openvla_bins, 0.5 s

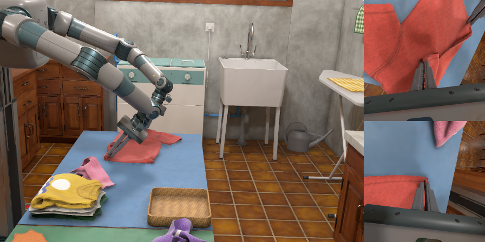R -299 138 1779, -65 72 22, -75 -64 -13, 5. L -195 55 2035, -42 90 -12, -57 -37 -73, 3. Base. Camera 1476, 3 -95 -30

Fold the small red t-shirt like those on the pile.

129 129 127 129 128 129 14 129 130 127 126 128 130 11 128 128 128
